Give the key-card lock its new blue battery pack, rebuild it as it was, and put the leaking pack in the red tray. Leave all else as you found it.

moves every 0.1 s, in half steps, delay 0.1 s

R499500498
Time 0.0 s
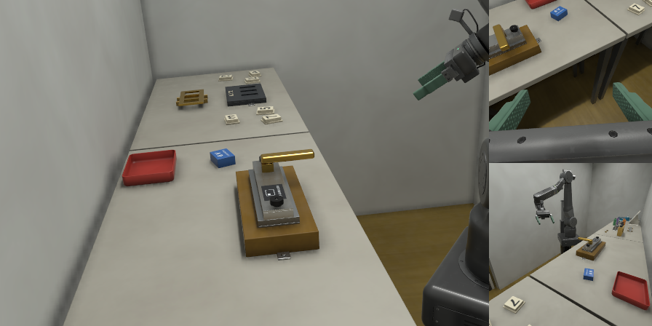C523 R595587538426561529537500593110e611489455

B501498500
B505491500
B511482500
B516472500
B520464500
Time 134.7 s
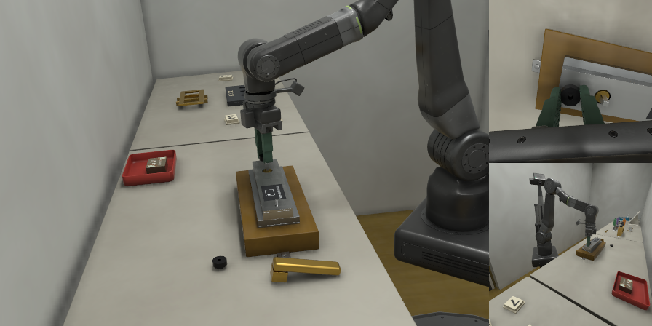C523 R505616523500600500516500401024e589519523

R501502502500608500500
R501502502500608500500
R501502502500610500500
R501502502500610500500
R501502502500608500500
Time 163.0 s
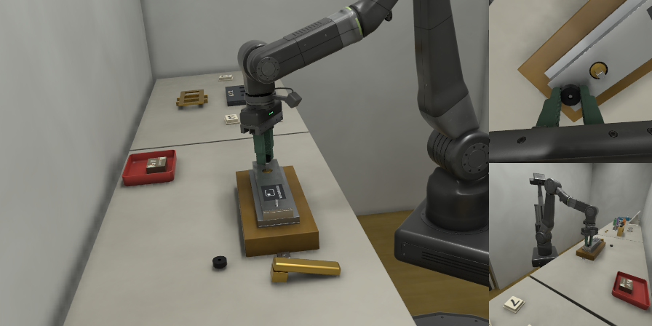C523 R505617523500600500432500426024e588519523

R503500501500602500500
R503500501500602500500
R503500501500602500500
R503500501500600500500
R503500501500584500500
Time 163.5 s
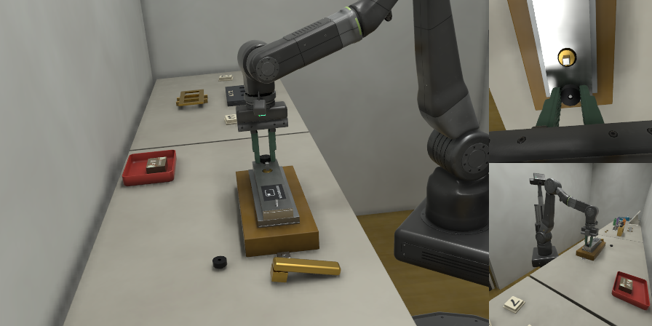C523 R505617523500600500401500513024e588519523

R503500501500568500500
R503500501500552500500
R503500501500538500500
R503500501500524500500
hold
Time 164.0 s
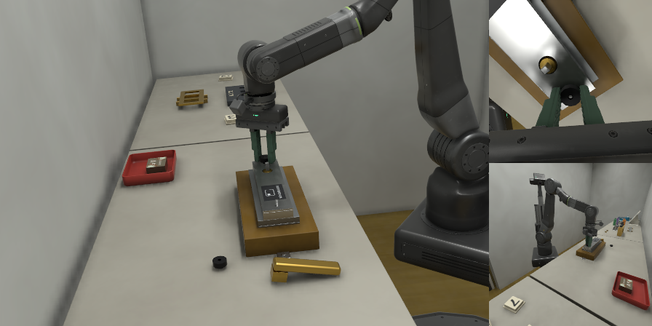C523 R505617523500600500414500551025e588519523

hold
R503500501500504500517
hold
hold
hold
R501498502
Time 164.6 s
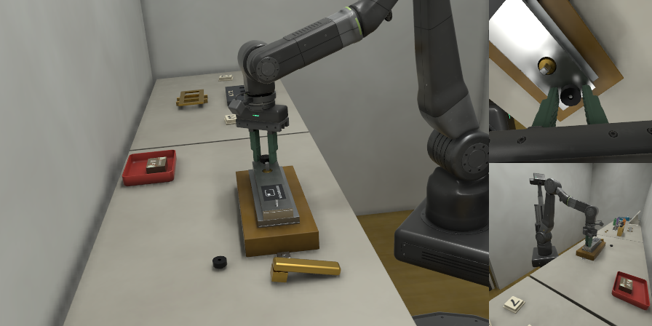C523 R505617523500600500415500552042e588519523

hold
R501496502
R503484501
R501472497500496500500
R493464474500478500500
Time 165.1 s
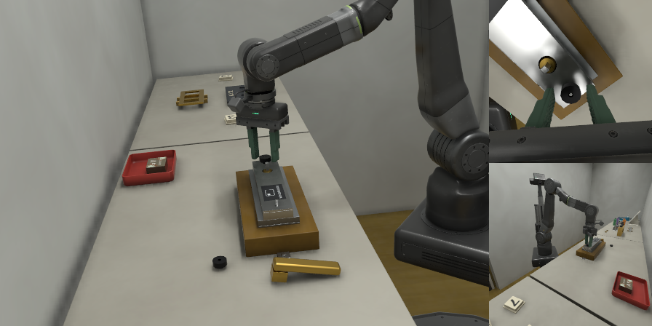C523 R505614523500600500414500552042e589519524

R484464449500456500500
R478478429500428500500
R474494419500406500500
R472506416500396500500
R472510416500396500500
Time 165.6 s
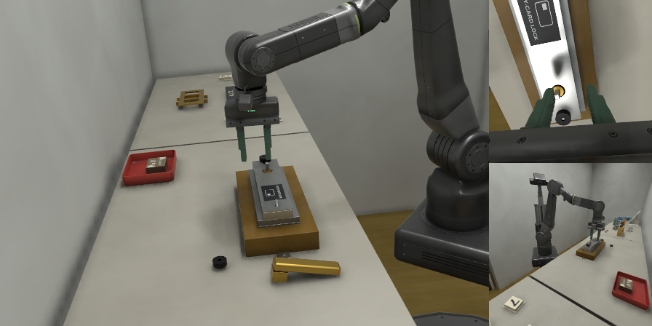C523 R498610504500600501402500483042e584521517

R474514415499396498500
R474518415497396499500
R473520417498396501500
R473520417498396501500
R473522417500396500500
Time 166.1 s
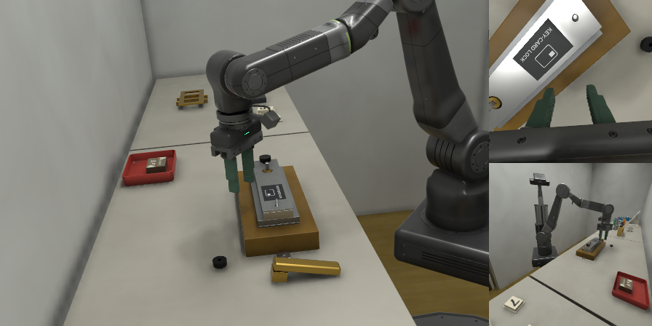C523 R490615480500600501461501408042e574527506

R474526419500394500500
R474528419498394501500
R474528419498396501500
R475532421500396500500
R477536427500400500500
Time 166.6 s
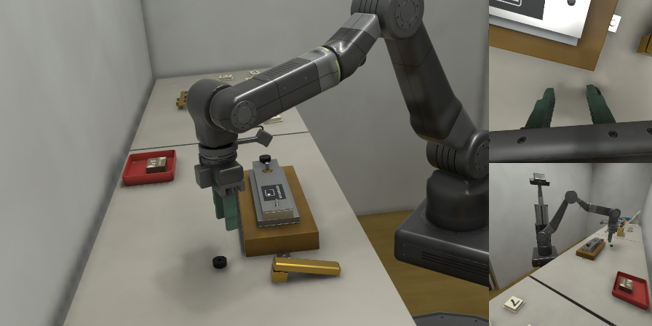C523 R483623457500600501557501418042e564537492

R484534449498418501500
R492524472498442501500
R496512491500468500500
hold
hold
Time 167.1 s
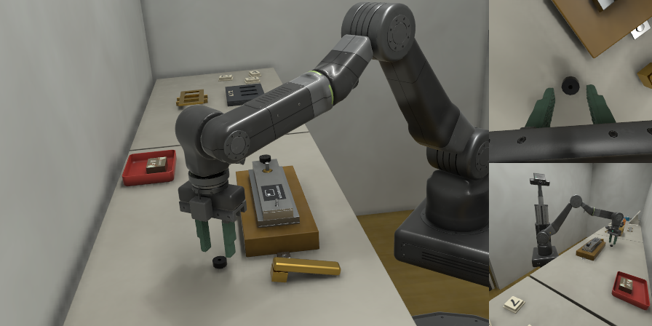C523 R480629449500600501588500452042e560543487

hold
R503498501
hold
R501504502
R501512502
R501524502
R503530501497500499500
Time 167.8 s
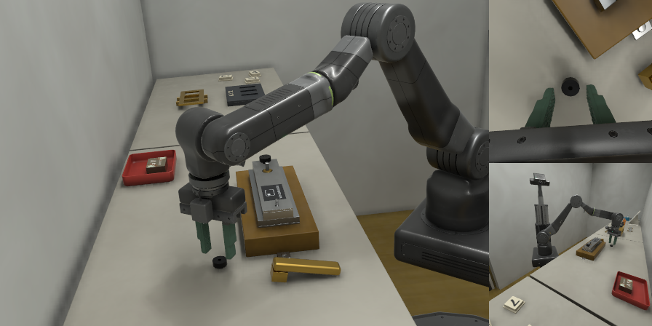C523 R480631449500600501588501452042e559543486

R503524501
R501514502
R501506502
hold
R501498502500500500460
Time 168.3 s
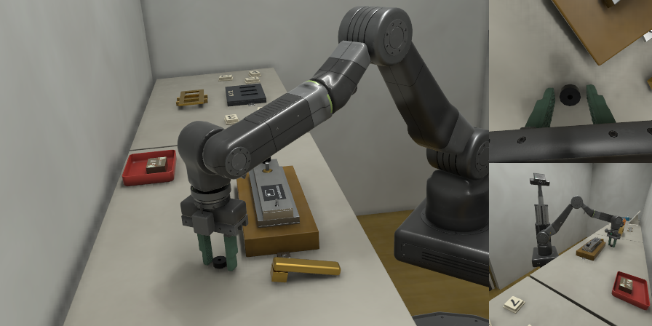C523 R480636449500600499588500452042e558544486

hold
hold
hold
hold
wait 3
R503490501
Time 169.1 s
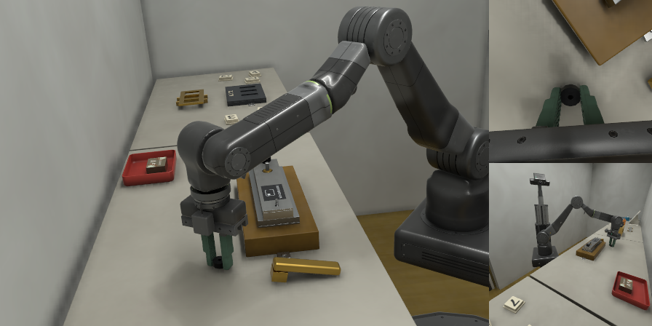C523 R480636449500600500588500452024e558544486

R503480501500496500500
R505462504500478500500
R510448508500454500500
R519440514500426500500
R529440519500404500500
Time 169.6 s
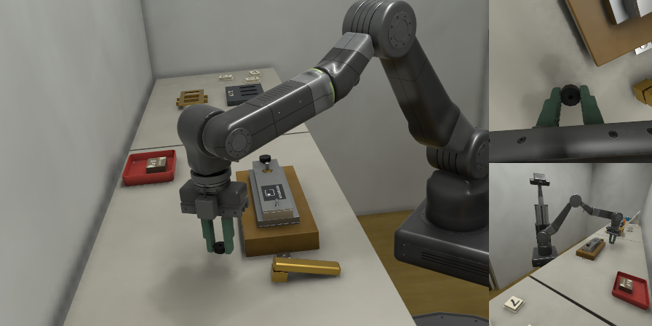C523 R482626451500600500599500484024e562540489

R538448526500394500500
R543456530500392500500
R548462534500392500500
R552466536500392500500
R553472537500392500500
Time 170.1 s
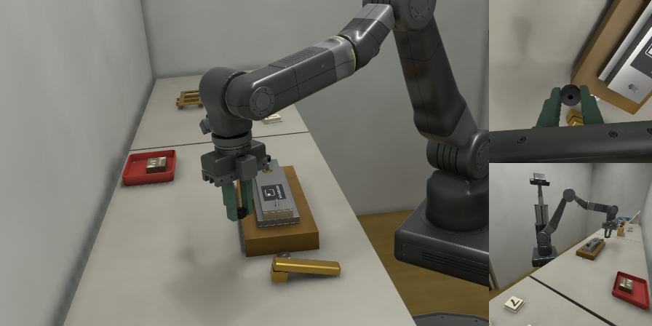C523 R494614459500600500565500576024e574530497

R553478537500392500500
R554486539500392500500
R554492539500394500500
R540498529500414500500
R525504517500440500500
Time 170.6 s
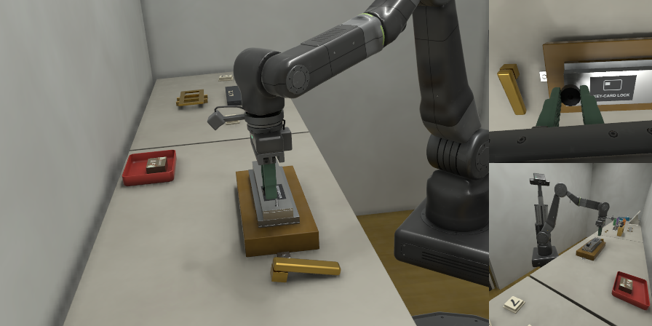C523 R507611468500600500475500597024e586522506

R512504507502468499500
R504500502
hold
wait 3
R499500503
hold
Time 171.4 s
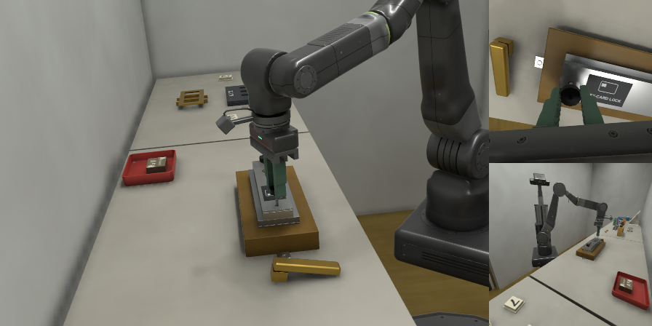C523 R508612469500600501462499592024e587522506

hold
hold
R501502502498498501500
R501506502
R501514502
R501522502
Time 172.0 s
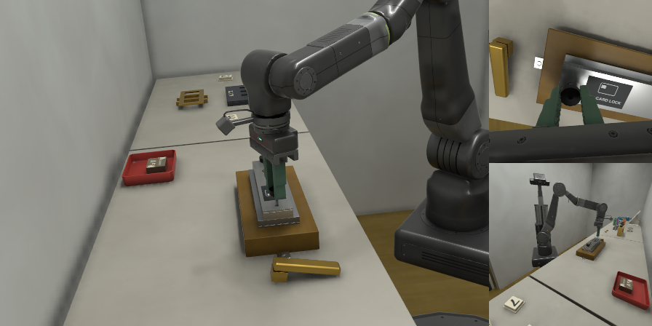C523 R508613469500600500461500592024e587522506

R501520502
R501512502
hold
R501502502
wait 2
R501502502500532500500
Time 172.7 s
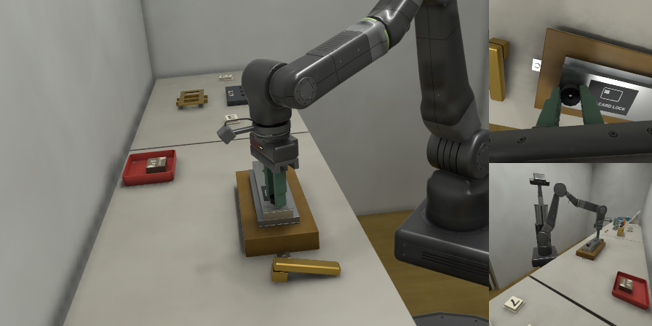C523 R508616469500600500461500592024e586522505

R501502502500566500500
R501502502500588500500
R501502502500602500500
R501502502500606500500
R501502502500608500500
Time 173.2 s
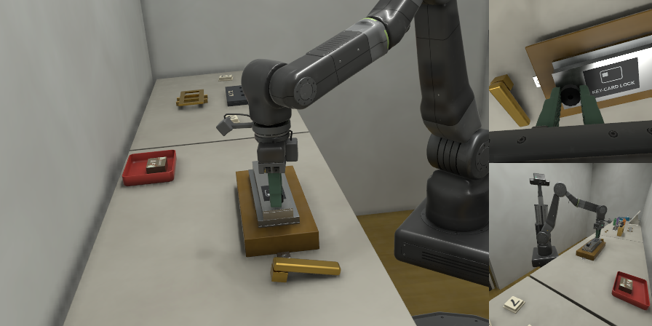C523 R508616469500600500531500595024e586522505

R501502502500608500500
R501502502500608500500
R501502502500608500500
R501502502500608500500
R501502502500608500500
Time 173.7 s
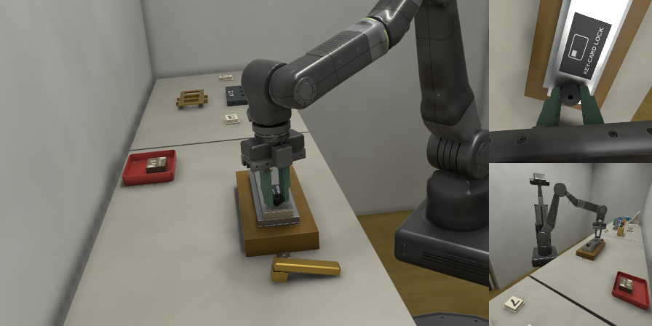C523 R508616469500600500597500524024e586522505

R501502502500608500500
R501502502500608500500
R501502502500608500500
R501502502500608500500
R501502502500608500500
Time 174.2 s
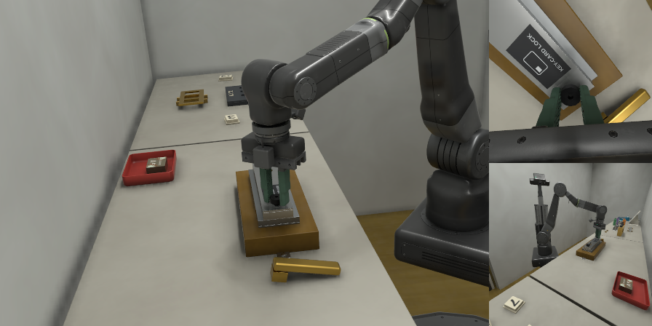C523 R508616469500600500572500430024e586522505

R501502502500608500500
R501502502500608500500
R501502502500608500500
R501502502500608500500
R501502502500608500500
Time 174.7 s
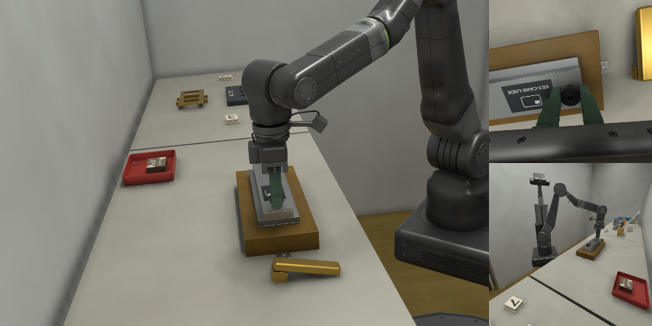C523 R508616469500600500479500402024e586522505

R501502502500608500500
R501502502500608500500
R501502502500608500500
R501502502500608500500
R501502502500608500500
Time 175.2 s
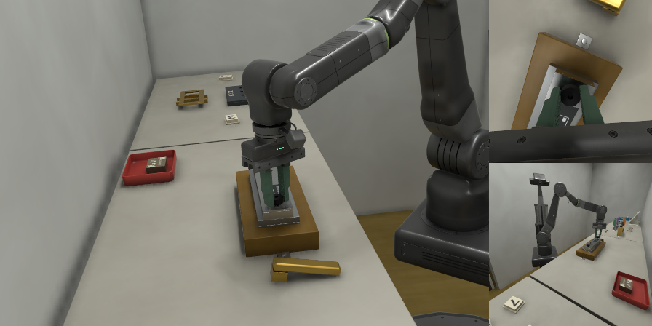C523 R508617469500600500406500466024e586522505

R501502502500608500500
R501502502500606500500
R501502502500596500500
R501502502500578500511
R501502502500546500500
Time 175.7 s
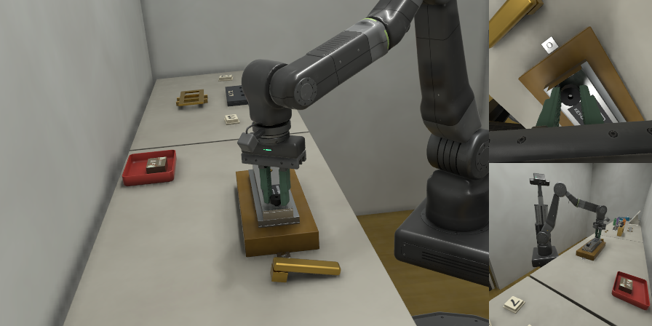C523 R508617469500600500418500557024e586522505

hold
hold
R501500502500496500500
R501498502500468500500
R501498502500438500500
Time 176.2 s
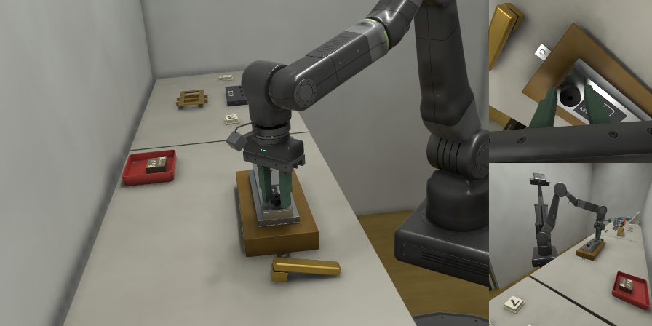C523 R508617469500600500423500563035e586523505

R503498501500414500500
R503500501499398498500
R501498502499394498500
R499498503500394500500
R501498502500392500500
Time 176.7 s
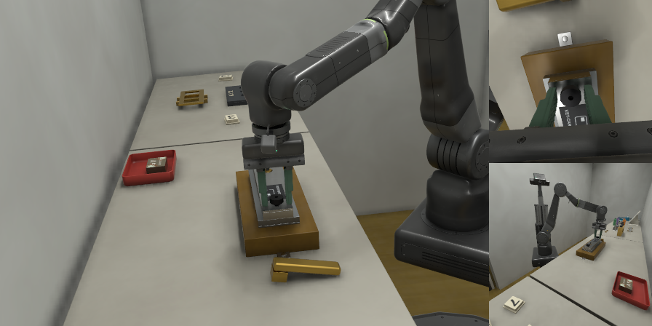C523 R508617469501600500402501481035e586523505

R503500501500392500500
R501500502500392500500
R501498502500392500500
R501498502500392500500
R501498502500392500500
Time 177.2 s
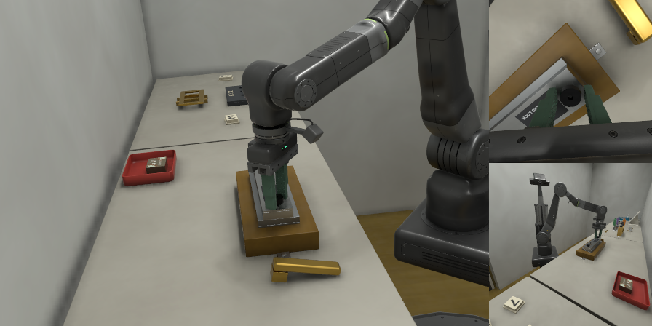C523 R508617469500600501466501406035e586522505

R501500502499392498500
R501500502499394498500
R501498502500394500500
R501498502500392500500
R501498502500392500500
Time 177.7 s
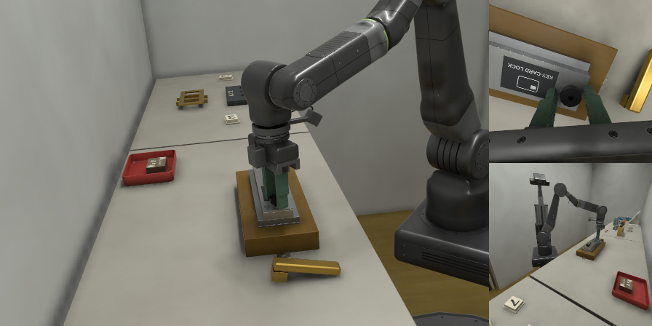C523 R508617469500600500563500422035e586522505

R501500502500392500500
R501498502500392500500
R501498502500392500500
R501498502498392501500
R501498502498392501500
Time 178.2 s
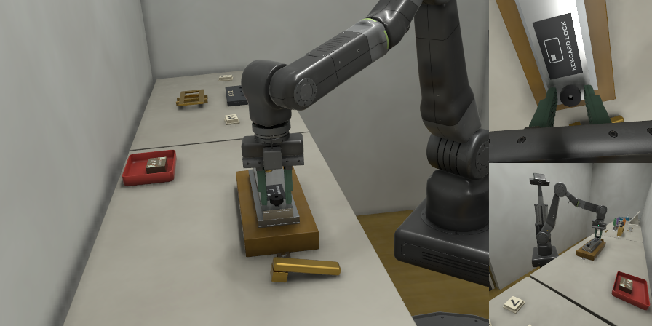C523 R508617469500600500599500514035e586522506

R501498502500394500500
R500500500500394500500
R502500499500392500500
R503498501500394500500
R501498502500406500500
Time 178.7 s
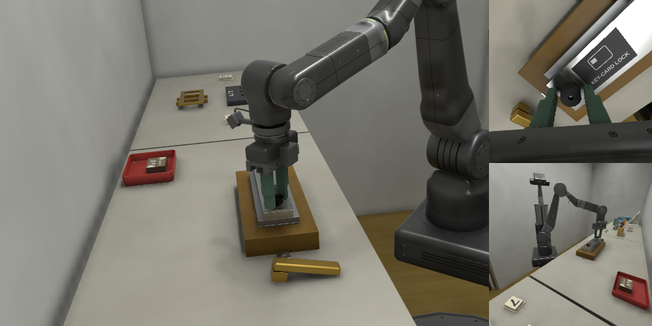C523 R508617469500600500540500592035e586522505

R501498502500424500500
R501500502500456500500
hold
R501498502500498500500
R501498502498500501465
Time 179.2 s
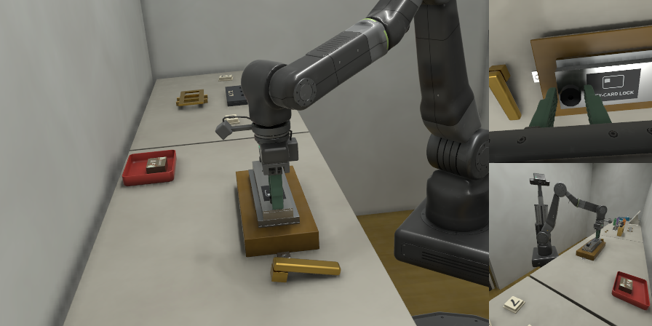C523 R508617469500600500495500600035e586522505

hold
R501500502500500500500
hold
hold
hold
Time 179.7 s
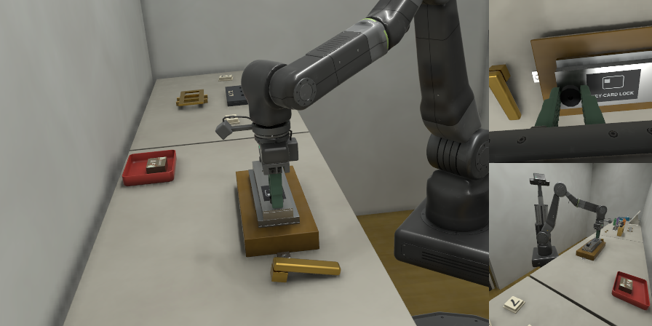C523 R508617469500600500495500600025e586522505

hold
hold
R501498502500532500500
R501498502500566500500
R501498502500588500500
R501498502500602500500
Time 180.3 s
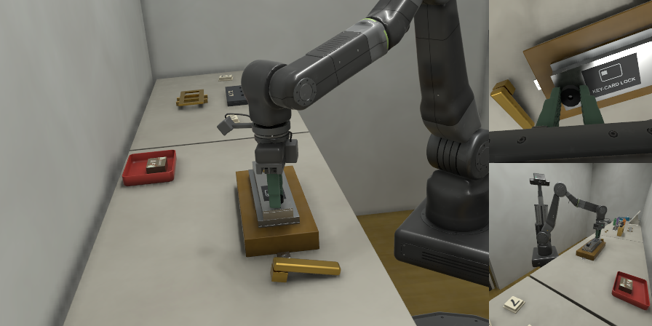C523 R508617469500600500536500593024e586522505

R501498502500606500500
R501498502500608500500
R501498502500608500500
R501498502500608500500
R501498502500608500500
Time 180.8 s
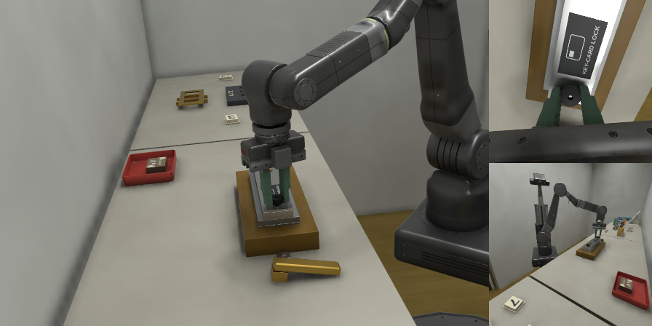C523 R508617469500600500598500518024e586522505

R501498502500608500500
R501498502500608500500
R501498502500608500500
R501498502500608500500
R501498502500608500500
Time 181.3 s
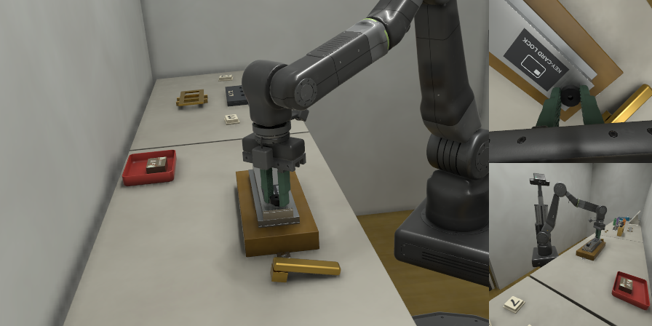C523 R508617469500600500566500425024e586522505

R501498502500608500500
R501498502500606500500
R501498502500606500500
R501498502500608500500
R501498502500608500500
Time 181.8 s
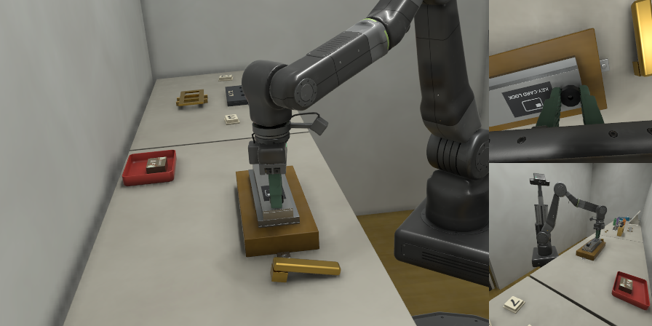C523 R508617469500600500470500404024e586522505

R501498502500608500500
R501498502500608500500
R501498502500608500500
R501498502500608500500
R501498502500608500500
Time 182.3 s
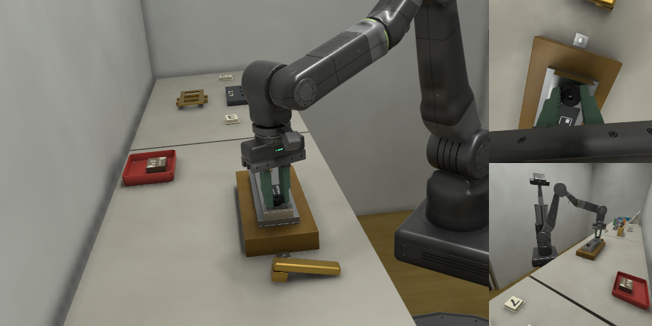C523 R508617469500600500403500476024e586522505

R501498502500608500500
R501498502500606500500
R501498502500594500500
R501498502500576500511
R501498502500544500500
